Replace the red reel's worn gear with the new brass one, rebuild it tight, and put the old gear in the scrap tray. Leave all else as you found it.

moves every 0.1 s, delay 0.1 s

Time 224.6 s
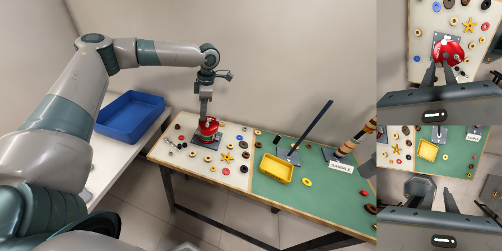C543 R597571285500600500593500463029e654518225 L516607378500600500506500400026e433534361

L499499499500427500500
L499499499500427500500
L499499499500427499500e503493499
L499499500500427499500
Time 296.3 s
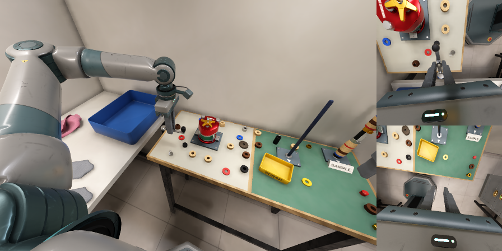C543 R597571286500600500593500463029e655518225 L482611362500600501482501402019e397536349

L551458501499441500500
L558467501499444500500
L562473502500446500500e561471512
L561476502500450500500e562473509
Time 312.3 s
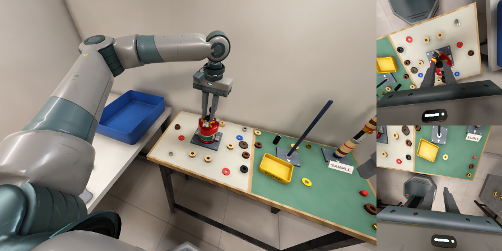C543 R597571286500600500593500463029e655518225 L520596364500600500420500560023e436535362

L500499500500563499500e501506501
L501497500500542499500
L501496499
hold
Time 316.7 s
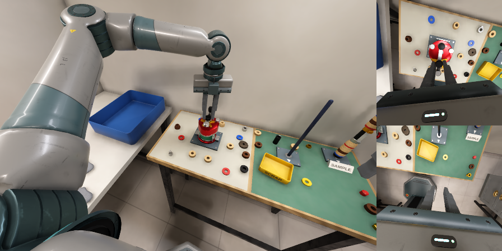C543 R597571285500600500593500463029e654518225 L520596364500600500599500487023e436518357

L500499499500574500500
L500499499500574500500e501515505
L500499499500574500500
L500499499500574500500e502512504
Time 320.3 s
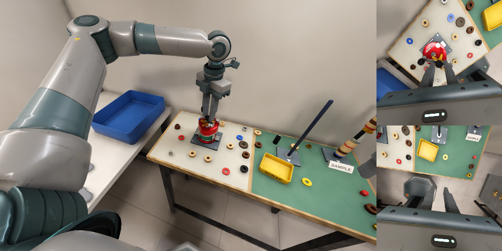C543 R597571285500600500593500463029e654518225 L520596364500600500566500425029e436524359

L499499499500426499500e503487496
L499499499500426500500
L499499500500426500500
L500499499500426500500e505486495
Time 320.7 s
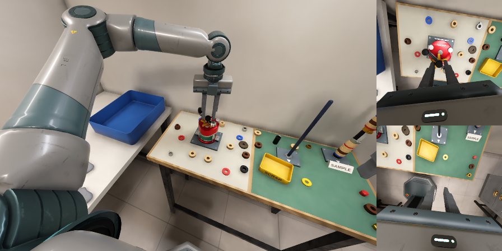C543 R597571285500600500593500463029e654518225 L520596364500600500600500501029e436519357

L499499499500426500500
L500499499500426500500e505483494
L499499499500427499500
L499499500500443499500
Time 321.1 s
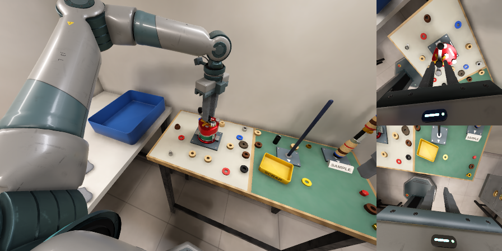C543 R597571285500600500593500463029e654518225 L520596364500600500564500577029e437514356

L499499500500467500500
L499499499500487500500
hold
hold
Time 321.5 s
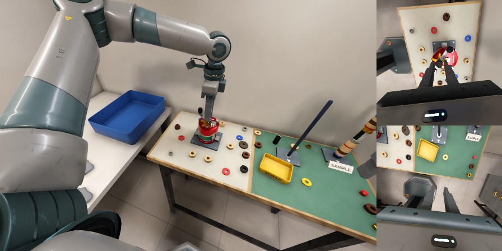C543 R597571286500600500593500463029e654518225 L520596364500600500530500596029e437511354

hold
hold
L499499500500524500471e501505502
L499499500500548500500
L499499499500567500500
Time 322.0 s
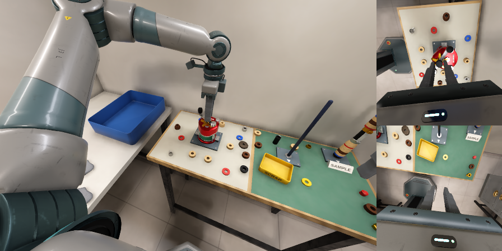C543 R597571285500600500593500463029e654518225 L520596364500600500534500594024e437511354

L499499499500572500500e499517507
L499499499500573500500
L499499500500574500500
L499499500500574500500e500517506
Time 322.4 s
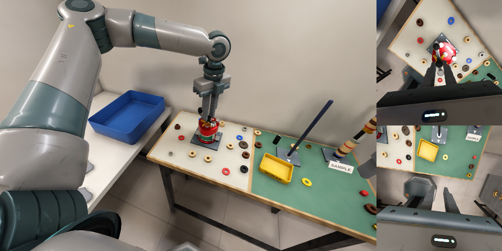C543 R597571285500600500593500463029e654518225 L520596364500600500591500542023e436516356

L500499500500574500500
L500499500500574500500e501513504
L500499500500574500500
L500499500501574500500e501512504
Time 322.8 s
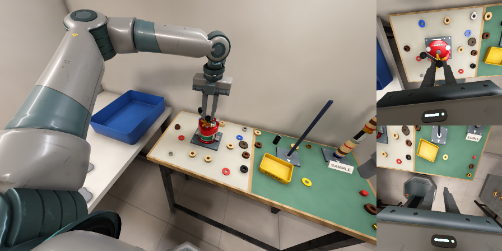C543 R597571286500600500593500463029e655518225 L520596364500600500591500459023e436521358

L500499500501574500500
L500499499500574500500e501512504
L500499499500574500500
L501499499500574500500e502511503
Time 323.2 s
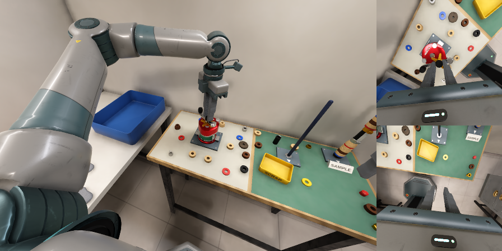C543 R597571286500600500593500463029e655518225 L520596364500600500529500404023e435526359

L501499499500574500500
L501499499500574499500
L501499499500574499500e502512503
L500499498500574500500
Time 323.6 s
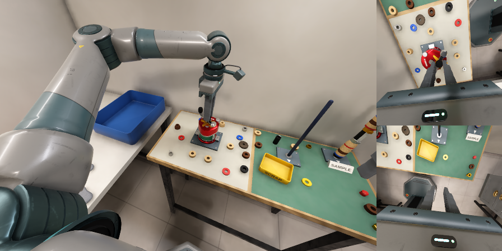C543 R597571285500600500593500463029e655518225 L520596364499600500446500416023e436529360

L500499498500574500500e502508502
L500499498500574500500
L500499498499574500500
L500499498499574500500e502509502
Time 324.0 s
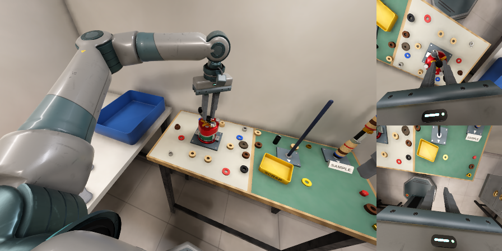C543 R597571285500600500593500463029e654518225 L520596364500600501401500485023e435533361

L500499498499574500500
L500499498500574500500
L500499498500574500500e503510502
L499499498500573500500
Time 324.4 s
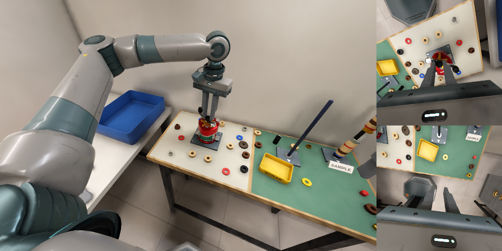C543 R597571285500600500593500463029e654518225 L520596364500600500424500565023e435536362

L499499498500557500500
L499499499500533500510
L499499499500496500506e502499500
L499499499500463500500e501493499
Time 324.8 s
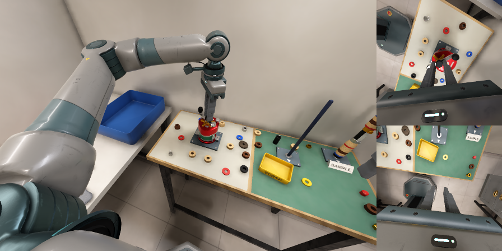C543 R597571285500600500593500463029e654518225 L520596364500600500483500599033e436538362

L499499499500440500500
L500499499500430500500
L499500499500427500500e501493499
L499500499500426500500
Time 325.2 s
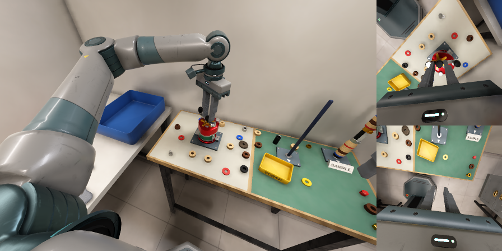C543 R597571285500600500593500463029e654518225 L520596364500600500435500576029e435536362

L499499500500426500500
L499499499500426500500e501490498
L499499499500426500500
L499499499500426500500
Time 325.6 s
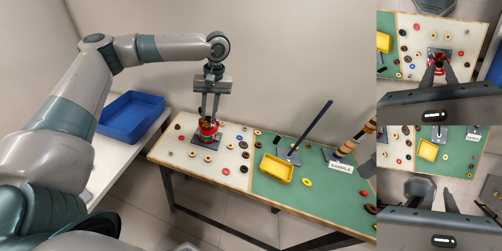C543 R597571285500600500593500463029e654518225 L520596364500600500400500501029e435534361

L500499499501426500500
L499499499500426500500e502491498
L499499499500426500500
L499499500500426500500
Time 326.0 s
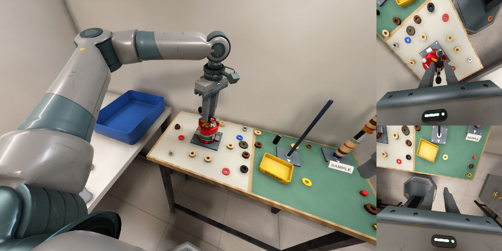C543 R597571285500600500593500463029e654518225 L520596364500600500434500425029e435530361

L499499500500426500500e503490498
L500499500500426500500
L500498499500429500500e502487497
L499499499500448500500
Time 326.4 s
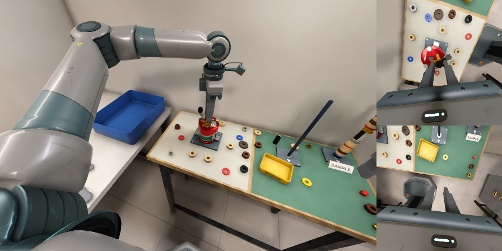C543 R597571286500600500593500463029e654518225 L520596364500600500513500401029e435527360

L499499499500474500471
L499499499500511500500
L499500499500542500500e501508502
L499500499500563500500
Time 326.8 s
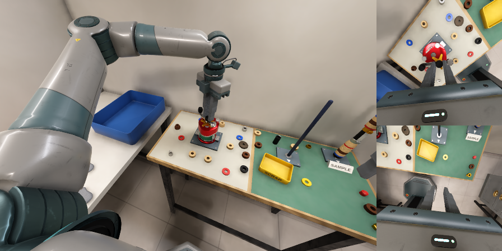C543 R597571285500600500593500463029e654518225 L520596364500600500551500414023e436524359

L499500499500572500500
L499500499500574500500e501511503
L499500499500574500500
L499500499500574500500
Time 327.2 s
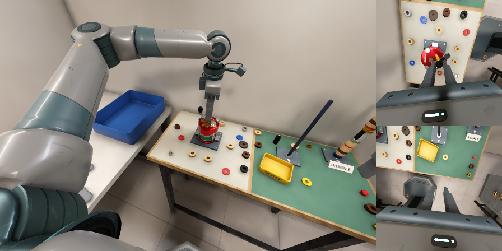C543 R597571285500600500593500463029e654518225 L520596364500600500478500402023e435528360

L499500499500574500500e501512503
L499500499500574500500
L499500499500574500500
L500500499500574500500e503512503
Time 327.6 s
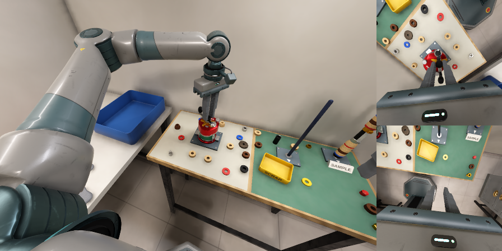C543 R597571286500600500593500463029e654518225 L520596364500600500412500453023e435531361

L500500499500574500500
L500500499500574500500e502509502
L500500499500575500500
L500500499500575500500e501507501
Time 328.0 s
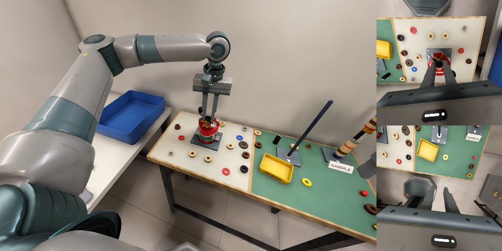C543 R597571286500600500593500463029e655518225 L520597364500600500406500534024e436535362

L500499499500575500500
L500499499500570500500
L500499499500549500500
hold
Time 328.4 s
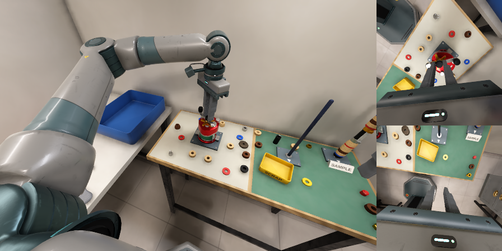C543 R597571285500600500593500463029e654518225 L520596364500600501463499593024e436537362

hold
L499499499500503500500
hold
hold
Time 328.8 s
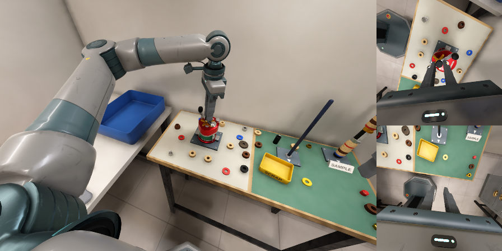C543 R597571285500600500593500463029e654518225 L520596364500600501485499599024e436538362

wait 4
L498499499
hold
hold
L498499499500501500510
L498499499500501500508
hold
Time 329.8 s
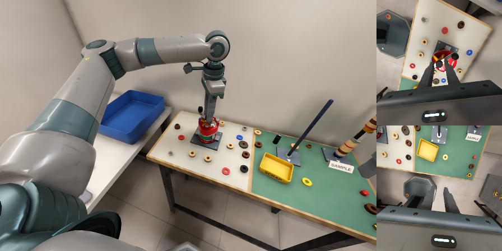C543 R597571285500600500593500463029e654518225 L520596364500600500485500599034e435538362

hold
L500497499
L500488499
L500475499500497500500
L504459499500484500500e507474496
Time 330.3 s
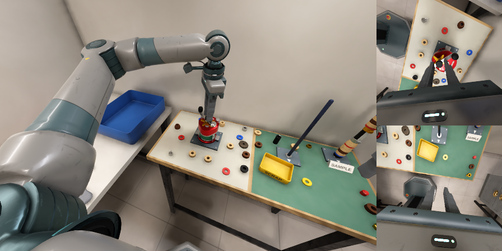C543 R597571285500600500593500463029e654518225 L520595364500600500486500599032e436538362

L511450498500468500500
L530456495500451500500
L547471493500443500522
L561494492500444500500e561484496
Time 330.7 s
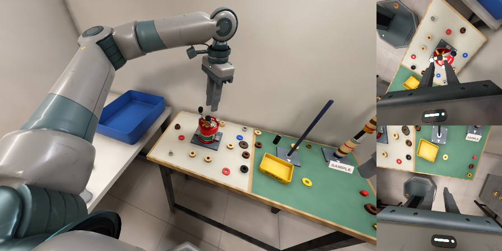C543 R597571285500600500593500463029e655518225 L524581364500600500458500591032e440528361

L565510492500449500500e564492495
L566522492500453500500e564498493
L563528492501454499500e562505492
L558537493501453499500
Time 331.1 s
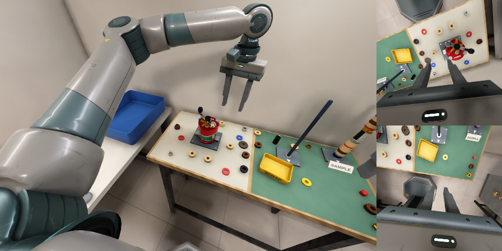C543 R597571286500600500593500463029e654518225 L544582362499600499413500549054e460524359

L549546494501451499500
L536557496501451499500
L523564497501451499500e524531500
L511569499501454499500e515532502
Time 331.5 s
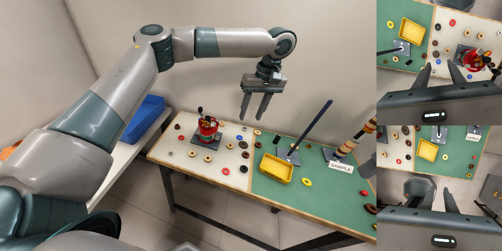C543 R597571285500600500593500463029e654518225 L562596360499600500400499496054e477530357

L504567499500457499500
L500557499500465499500
L498542499500474499500
L498524499501485499500
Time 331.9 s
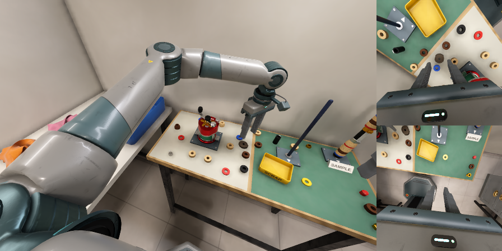C543 R597571285500600500593500463029e654518225 L565618359500600500415499448054e481540358

hold
L499502500500498500500
hold
hold
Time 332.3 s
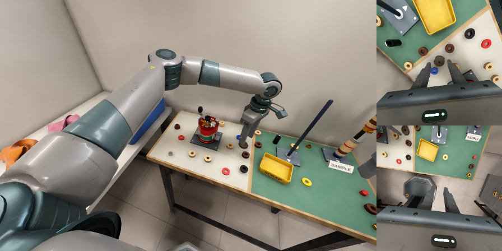C543 R597571285500600500593500463029e654518225 L565625359500600500423500437054e481543358

hold
L498505500
L498512500
L498520500
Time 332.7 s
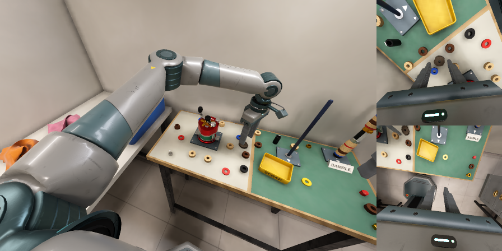C543 R597571285500600500593500463029e654518225 L565625360500600500423500437054e481544358

L499523500
L499521499e502512500
L499515499e504506499
L499508499e503502499
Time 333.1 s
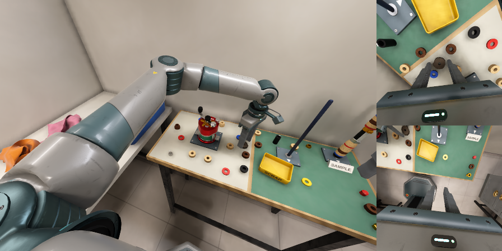C543 R597571285500600500593500463029e654518225 L565632360500600500423500437054e482548358

Le503503499
hold
L499499500500500500460
L498499500500500500460
